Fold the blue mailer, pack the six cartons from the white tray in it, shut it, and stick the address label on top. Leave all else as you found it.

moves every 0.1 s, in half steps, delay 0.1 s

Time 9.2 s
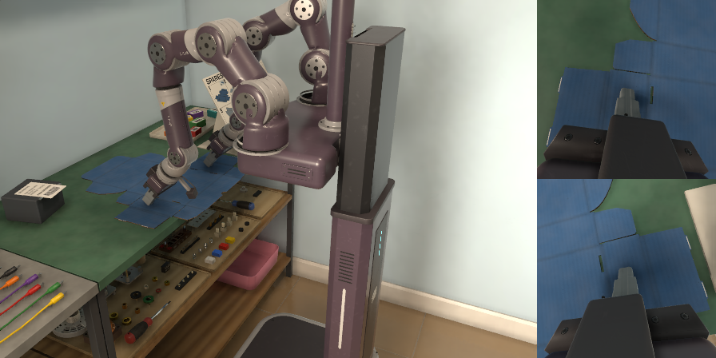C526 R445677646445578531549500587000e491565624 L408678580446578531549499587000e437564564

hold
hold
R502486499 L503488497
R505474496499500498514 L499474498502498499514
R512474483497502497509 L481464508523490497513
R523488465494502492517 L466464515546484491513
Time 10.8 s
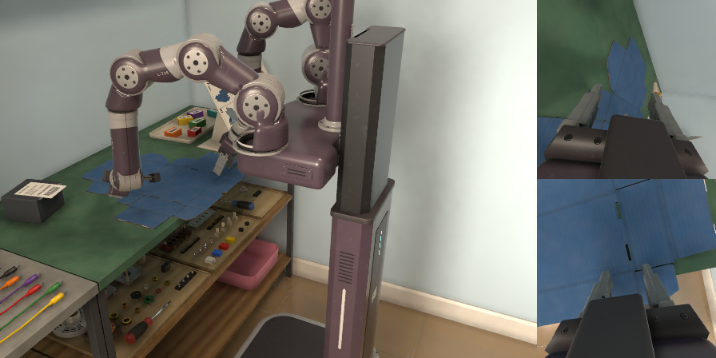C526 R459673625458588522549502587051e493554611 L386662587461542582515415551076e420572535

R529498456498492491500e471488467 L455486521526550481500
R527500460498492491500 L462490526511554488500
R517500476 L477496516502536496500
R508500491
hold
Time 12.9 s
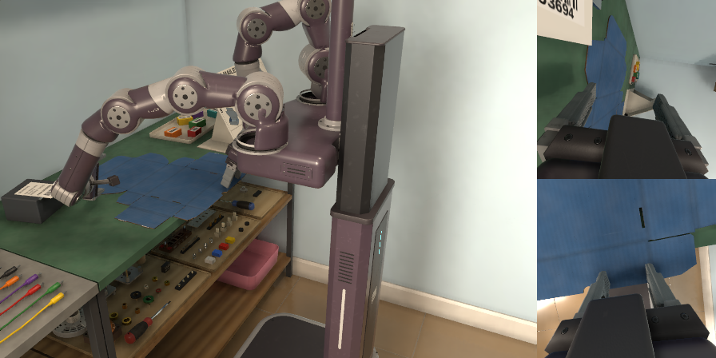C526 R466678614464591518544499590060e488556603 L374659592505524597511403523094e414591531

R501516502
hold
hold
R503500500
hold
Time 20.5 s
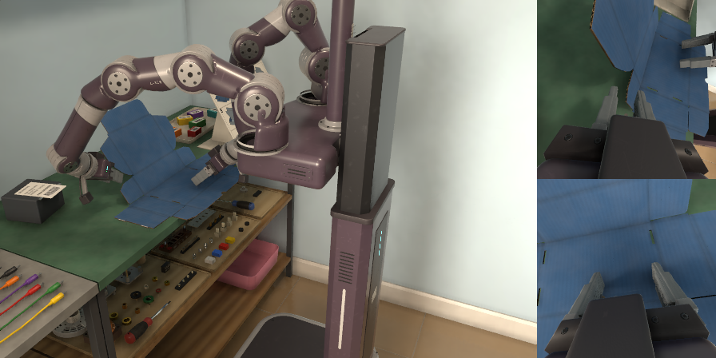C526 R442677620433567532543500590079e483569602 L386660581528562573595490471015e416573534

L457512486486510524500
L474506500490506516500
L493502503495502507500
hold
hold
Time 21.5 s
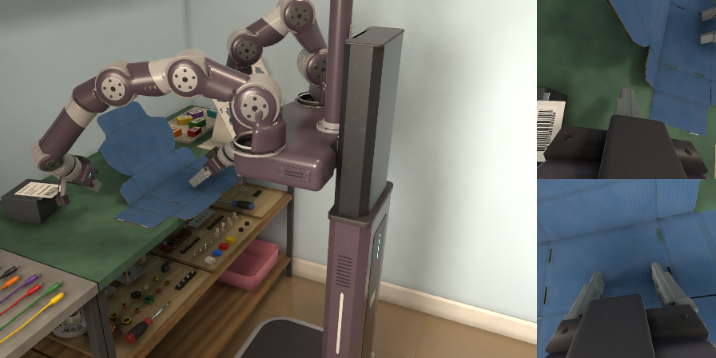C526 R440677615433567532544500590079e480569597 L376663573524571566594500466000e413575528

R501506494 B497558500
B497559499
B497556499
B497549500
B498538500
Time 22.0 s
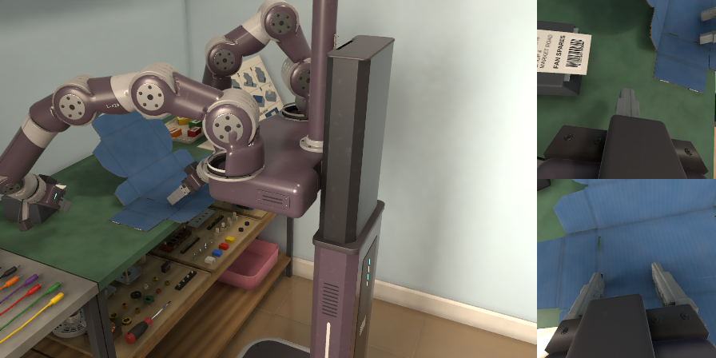C526 R428677587434568532544500590079e469569571 L363663544524570567594500466000e401575502

B499524500
hold
hold
hold
L502498499
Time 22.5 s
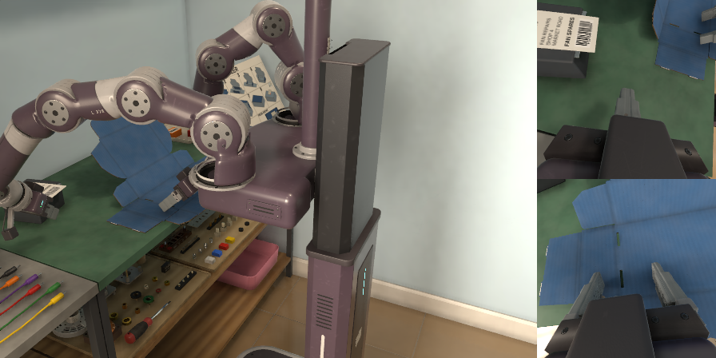C526 R424677580434568532544500590079e464569561 L360663538524571567594500466000e397575493

hold
hold
hold
hold
R503498503500500500500 L512492531506494488514
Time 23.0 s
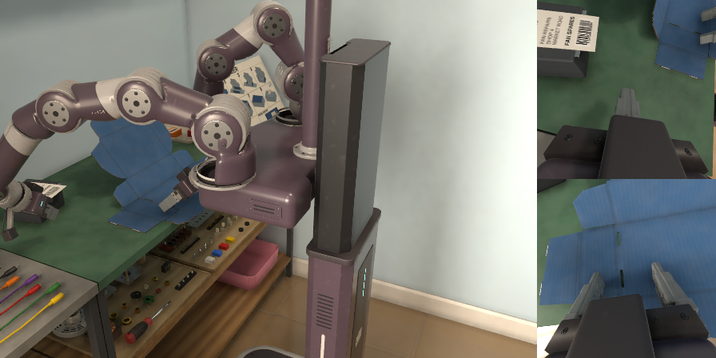C526 R424677579434568532544500590079e464569561 L360663537524570567594500466000e397575492

L521488560510490474500
R500500500 L525486575512486467500
L527484574512486467507
L528484572513486469500
L527484574513486469507
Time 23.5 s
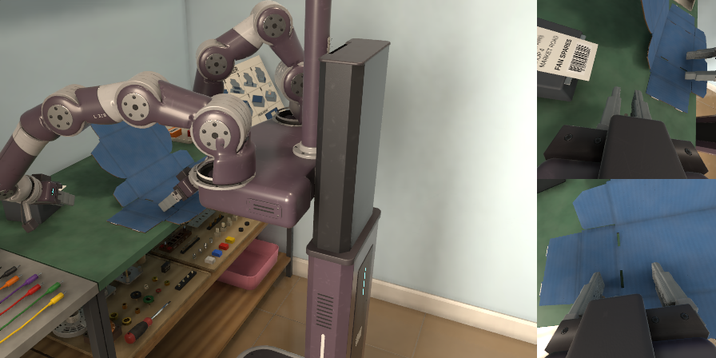C526 R424677579434567532544500590079e464569561 L365660552532558574595480475021e396579498

L527484574515486467500
L525484572515486467507
L525484572515486467500
L527484574515486467507
L529486577512486467500
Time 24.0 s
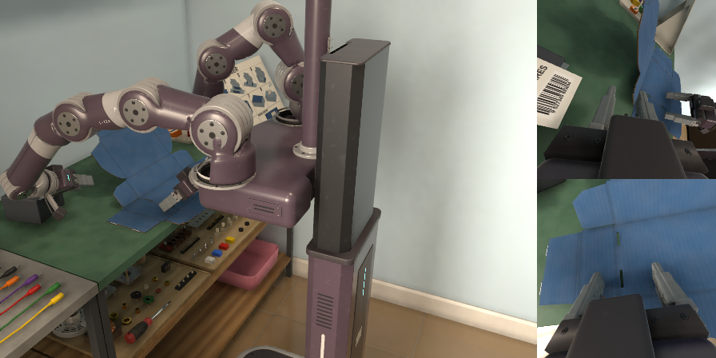C526 R424677579434568532544500590079e464569561 L371657571537540584588455482042e398586506

L529488580512486470500
L531494576511490478500
L534502570507494486500
L533508566503496495500
L532510559502498499497
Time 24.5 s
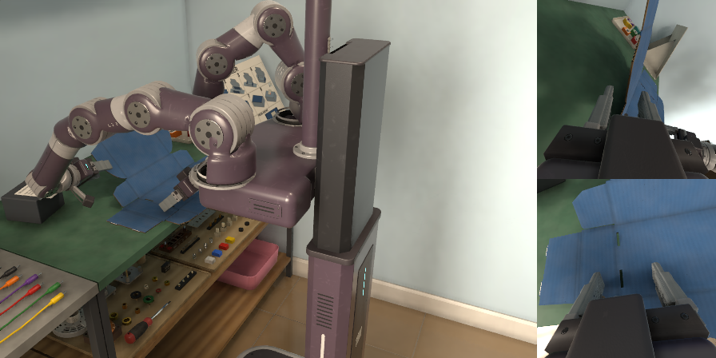C526 R424677579434568532544500590079e464569561 L379655590537526589578439486042e401592516

L522506536500498500497
L509500514500498500478
L503498500
L504498499501500502463
L506496498
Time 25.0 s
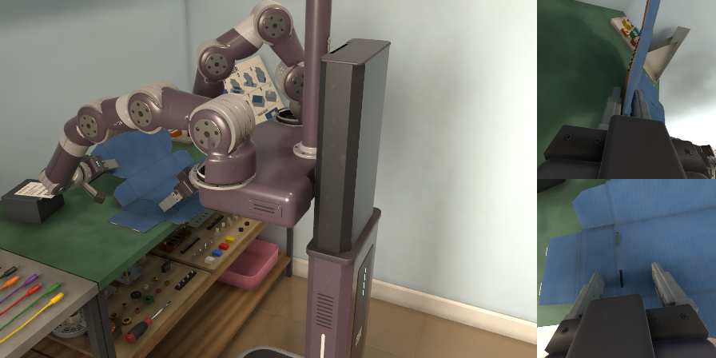C526 R424677579434567532544500590079e464569561 L382657597536526590578439486008e404593521

L506496498498500501500
hold
hold
hold
R503488500
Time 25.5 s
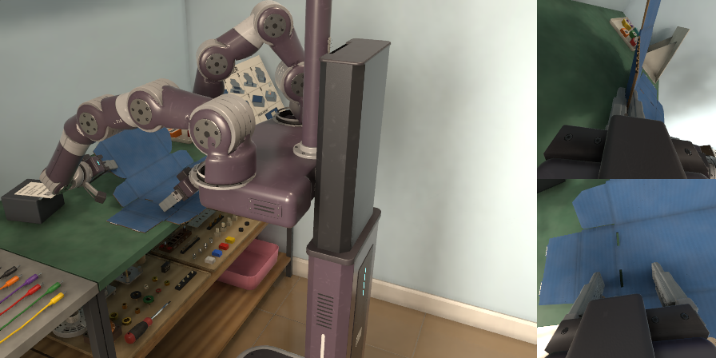C526 R424677579434567532544500590079e464569561 L383656596536525590578439486007e404592521

R503478500 L500498497
R500480500 L497498487
L492498471
L484498451
L477500437
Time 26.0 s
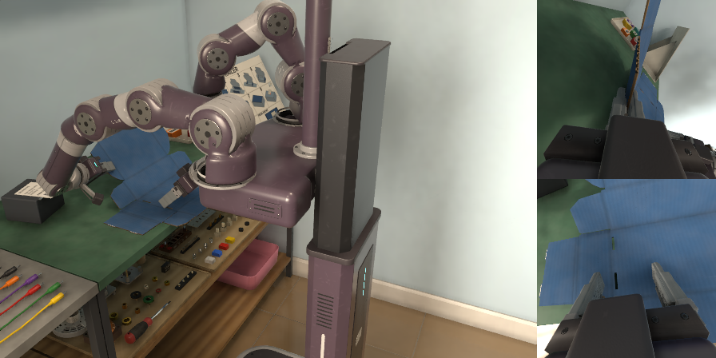C526 R424674580434568532544500590079e465566561 L382656594536526590578439486007e403591519

L475500428
L476500427498500501500
L475498428498498501500
L476500429
L474500431
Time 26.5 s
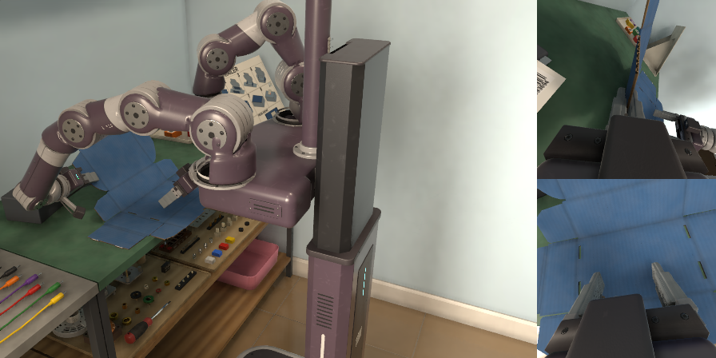C526 R424674579434568532544500590079e465566561 L375656576535526590578439487007e399590508

L476500432
L480498444
R503500500 L487498462498498501514
R506506501500502500500 L495498481
R510510500 L501498494
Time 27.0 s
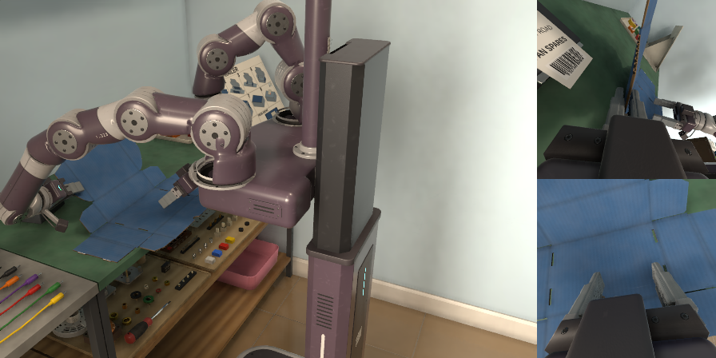C526 R424674579434568532544500590079e465566561 L369656560534525590578439488012e396592498

R508512501499502498500 L503498500498502501493
R506514501
R503514500 L503498500501500502500
R503512500 L501496494501500502506
R504514502 L490490469500500500500
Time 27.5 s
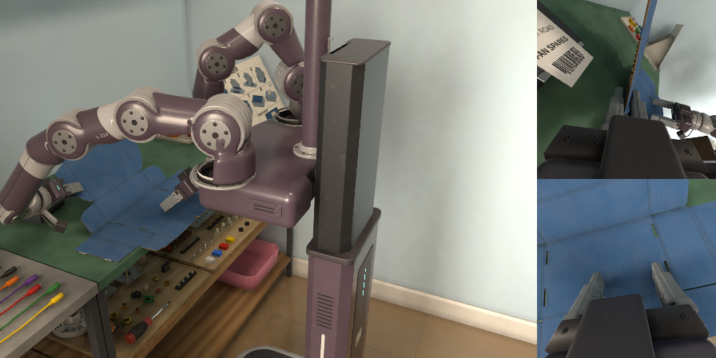C526 R425677579434568533545500589079e465569560 L368656559534526590579440487014e396592498

L480484444
L478486438496504508500
L481492448494508518495
L488502466491512523500
L492508481489514527497
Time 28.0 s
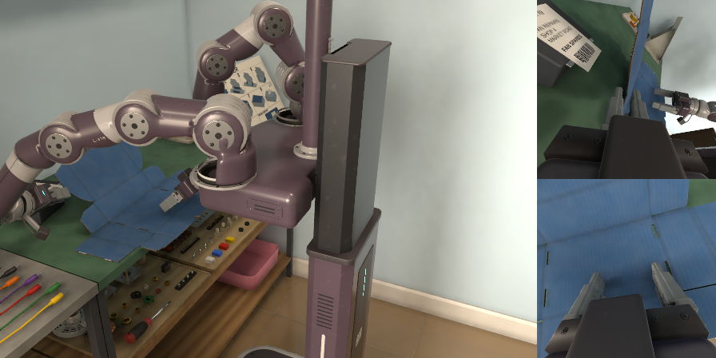C526 R425677579434567533545500589079e464569560 L364654546535531588583446486015e395591491

L496512488488514530500
L497514490487514531500
L498514488487514531500
L496512488488514530496
L496512488488514530500
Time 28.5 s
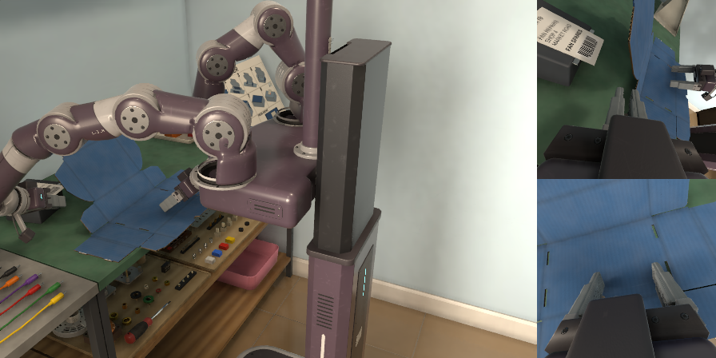C526 R425677579434567533545500589079e464570560 L362658543535549580593468479006e395587491

L497514490487514529500
L498514488486514530500
L497512487487514531494
L496512488488514530500
L497512490489512527500
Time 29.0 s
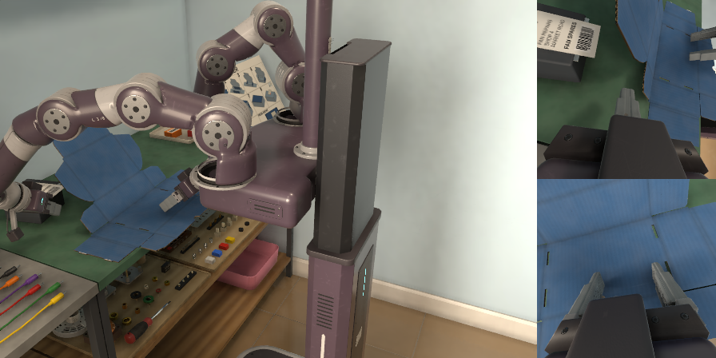C526 R425677579434567533545500589079e464570560 L361662539530564571595489470000e396579492

L498506494491508518500
hold
hold
hold
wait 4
L515526531497494503500
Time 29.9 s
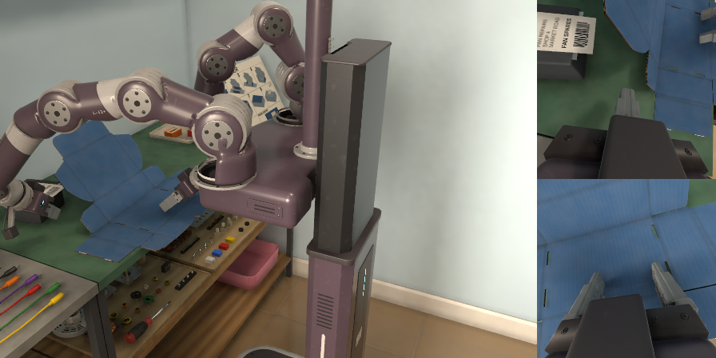C526 R425677579434567533545500589079e464569560 L361663538525571566593500464000e397576493

L531550560494490502500
L547550557490488503500
L554528531490488503500
L561504499490486503500
L563486479487484503500
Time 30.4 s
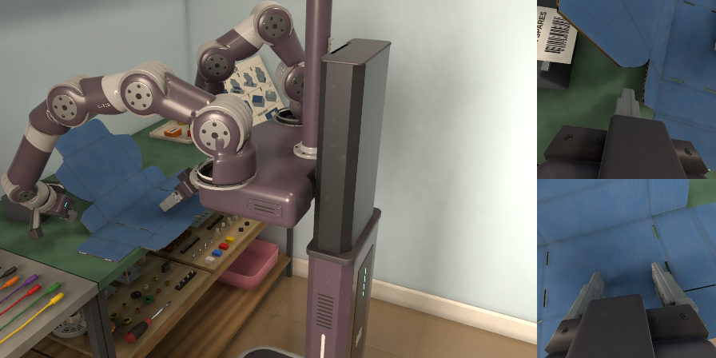C526 R425677579434567533545500589079e464569560 L369672547519575564596500472000e399574500

L568480486486482501500
L571480504486482501500
L565484529490482500500
L555488548496482498500
L539496564499482498500
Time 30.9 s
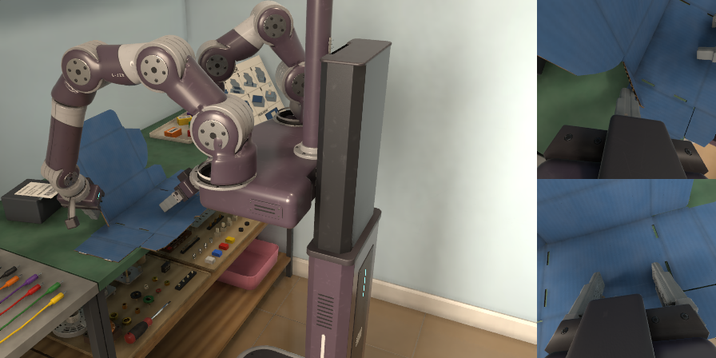C526 R425677579434567533545500589079e464570560 L385668546506582557599501488000e409558504

L524506571500480500500
L509520571502480499500
L496526565502480499500
L494520541
R507512502 L501508514500494500500
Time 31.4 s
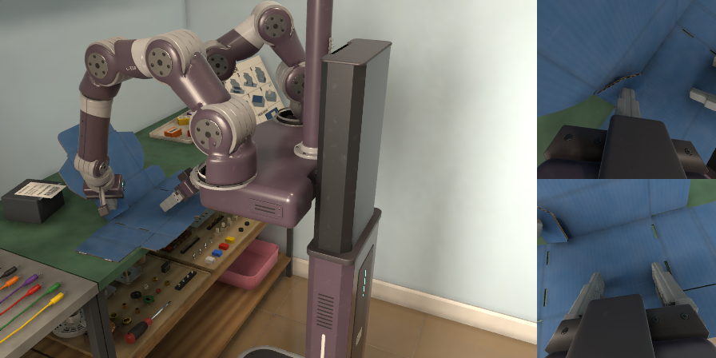C526 R425677579434567533545500589079e464569560 L390670561497582557600500505000e416559516

R507506502 L526500494500494500500
R504500502499496496500 L553498483497490500500
R495494504496478493500 L568498476497488500500
R489486506496458488497 L571500476497486500500e551486492
R484484505496444485500 L569500477498478494500e553490493
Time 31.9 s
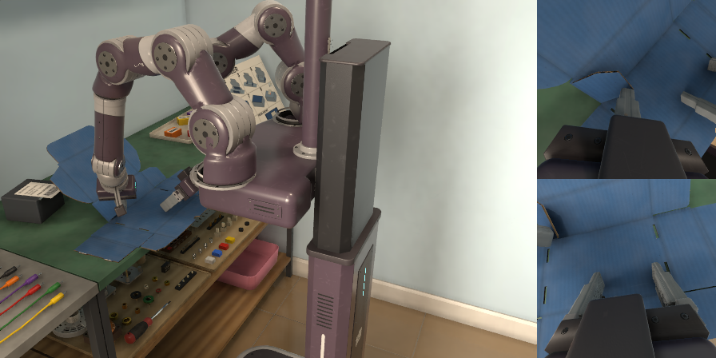C526 R425677579434569529539500592079e465568563 L398672561492583555599500515000e422558517

R481486505499440486494 L566500480497472490500
R477492503501440486500 L557500482499466486500
R478496502504440486494 L549502484499464483500
R477498501506440488500 L545500486499462483500
R478500502507440486494 L544500487499462483500
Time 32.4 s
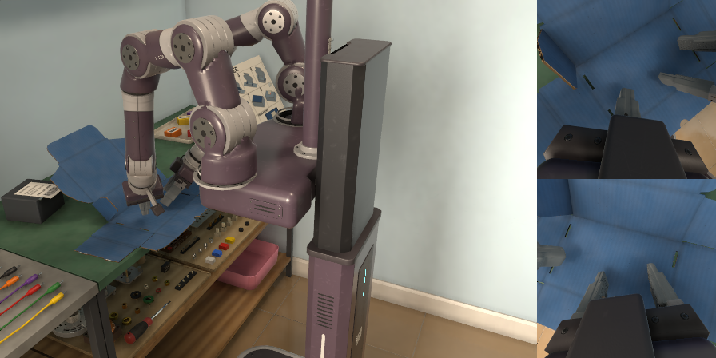C526 R419674581437578495489497599065e465561582 L414672555485585550591492540000e434555516

R478500502507438486500 L544500487500462484500
R480498504506440488493 L544500487502464483500
R480500504506440488500 L544500487502464483500
R480500504507440486494 L545502486499464483500
R480500504507440486500 L545502486499462483500
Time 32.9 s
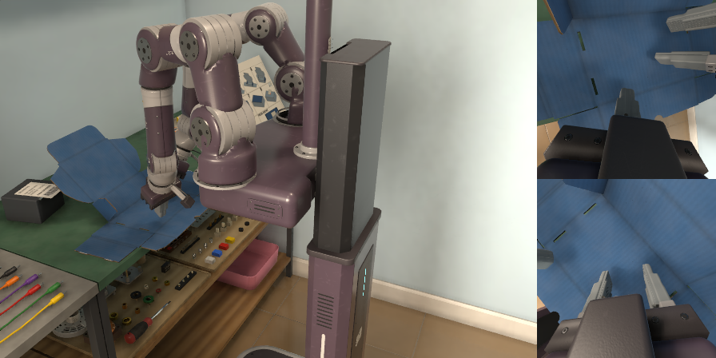C526 R413674582457585470438496579052e457559592 L425672552482588544570480569000e442552518

R484502503506442488500 L550502485499462483500
R490508500504456492500 L558508486496466485500
R497516500505470496500 L567514487493472488500
R502522499503480500500 L571520486492482494500
R502522499500486500500 L562522488492492496500
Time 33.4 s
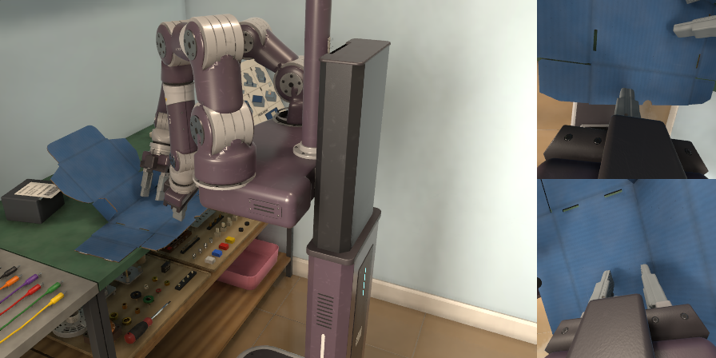C526 R410676582479590461412500547046e448562595 L436673548481592535544476587000e452551524

R502514499500492500500 L538516492
hold
hold
R502514499 L498500501
L500504503
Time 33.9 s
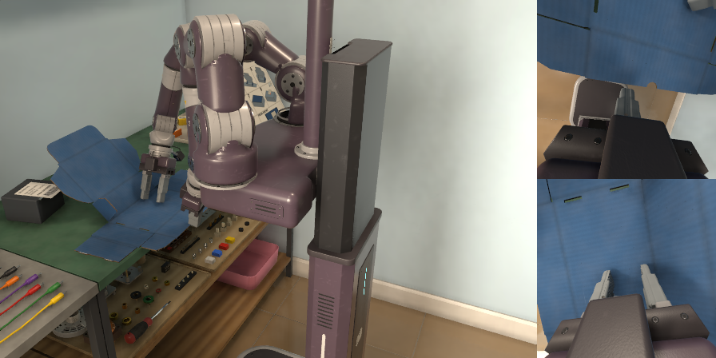C526 R410678583482590460408500539046e447564596 L446677546481593530538479590000e458554527

L500532510
L500558518
L494556518
L487534513
L487502506
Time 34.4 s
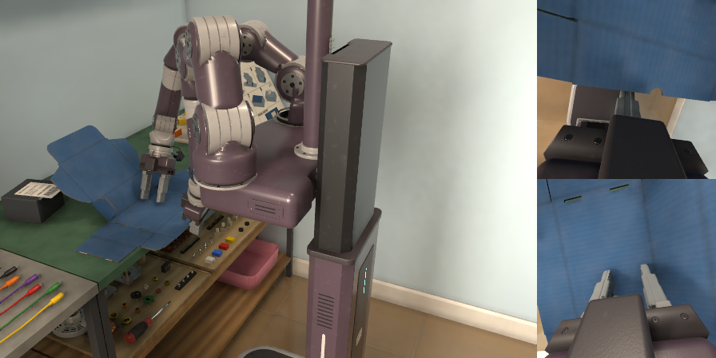C526 R410678583482590460408500539046e447564596 L446686549481593530538479590000e457563532

L491474502
L488452504
L478442508
L463438515
L450440520
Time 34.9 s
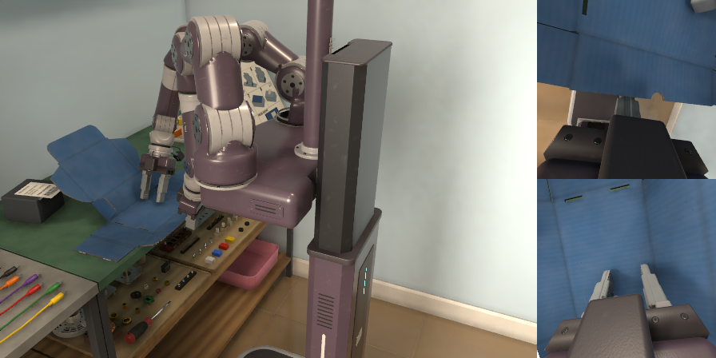C526 R409678583482590460408499540046e447564596 L443680550481594530538479590000e455556529

L437454523
L428472525500498503500
L423496526
L429514527
L453514518
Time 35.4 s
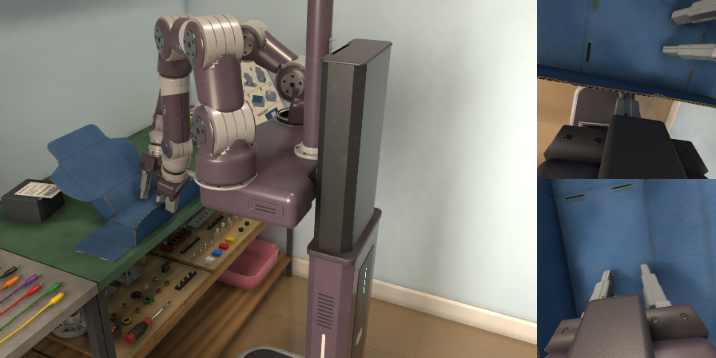C526 R409678583482590460408499540046e447564596 L431671554481594529538479590000e448549525

L484502503501500502500
L513486469504500499500
L535478432509500495500
L547488412514500491500
L549502414518502488500
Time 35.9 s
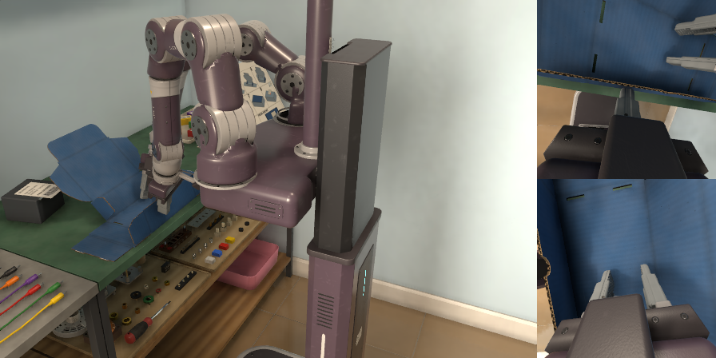C526 R409678583482590460408499540046e447564596 L426671553482593531538477590000e444548522

L533506445514502491500
L516502479
hold
hold
hold
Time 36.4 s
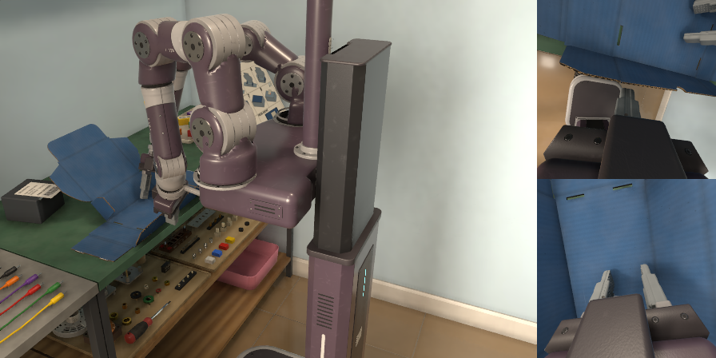C526 R409678583482590460408499540046e447564596 L434671539489591541537466586000e440549515

hold
L499500498
hold
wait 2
L476504468503504497500
L451508437508508494500
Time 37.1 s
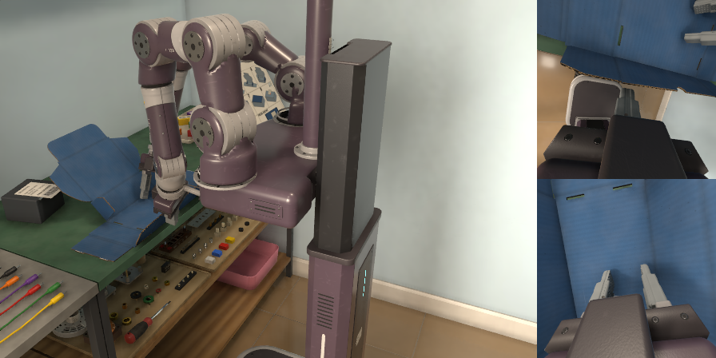C526 R409678583482590460408499540046e447564596 L434671539489591541537466586000e440549515

L439510428511508491500
L438508443511504491500
L437500474508502494500
L438490507
L445484534499502498500
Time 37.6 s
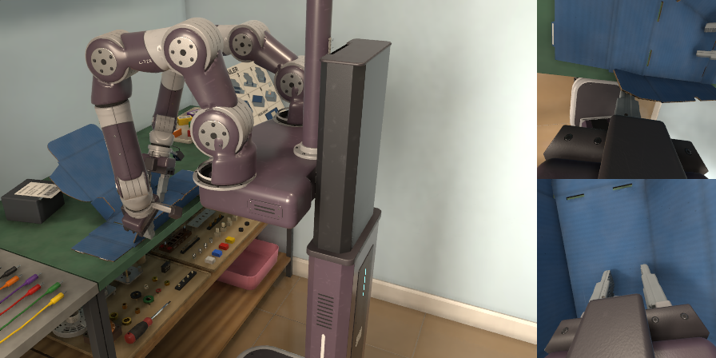C526 R409678583482590460408499540046e447564596 L419672526497587549538455581000e421552497

L455482547499502496500
L473484558
L493486565500500497500
L515492565501502494500
L529500561
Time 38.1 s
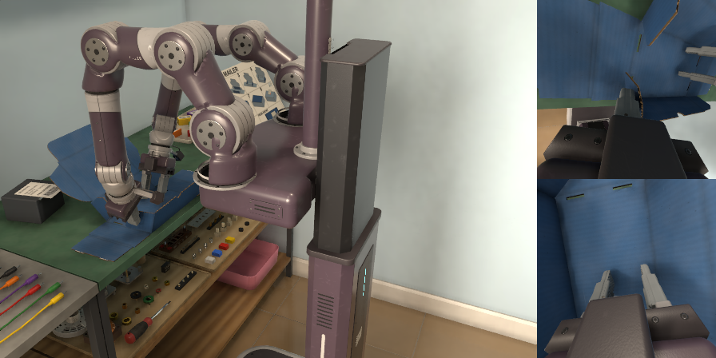C526 R409678583482590460408499540046e447564596 L410669539501587548538455581000e418549506

L543512553503502497500
L547518542
Re496512501 L533514522e522518518
R507510499499500498486e494512502 L510506510501500502500e517508505
R516494526496508495500 L486504521494494515500
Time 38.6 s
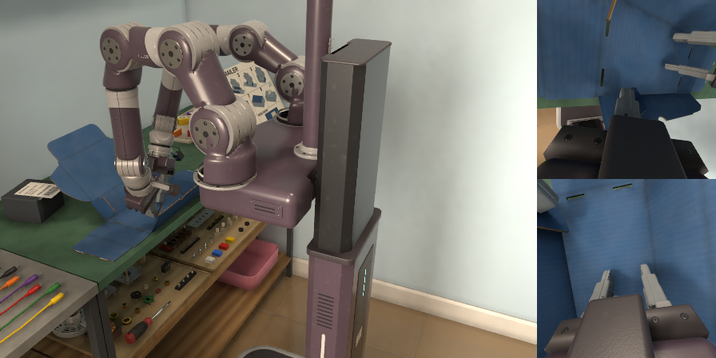C526 R409678583482590460408499540046e447564596 L419671550503587549538454580000e424552517

R527476555492518491485 L470504542487490531500
R531470576487532487500 L467502555483490540500
R534478576485540484492 L471500552483490540500
R529486567485542484500 L481500544485492535500
R524492558486538486500 L491502533483494530500
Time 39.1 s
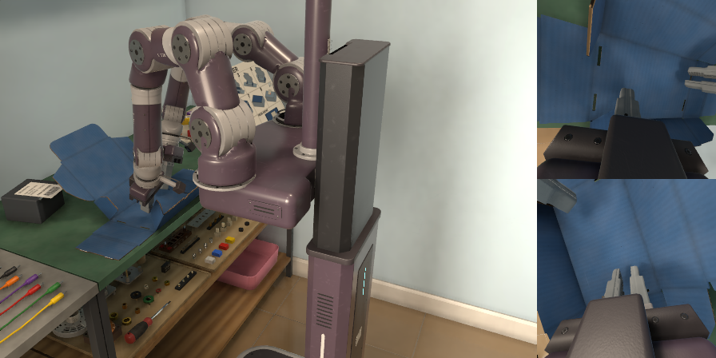C526 R415674597481588456418511557016e452561607 L412673560478589539542472587000e438555522

R521492558487536485494 L493502526483496527514
R523492566486538483500 L493506523482498528511
R525490572483544483497 L495508517483498527535
R521490570482546481500 L501508504490498519500
R508490566481546480495 L505506493499498511540
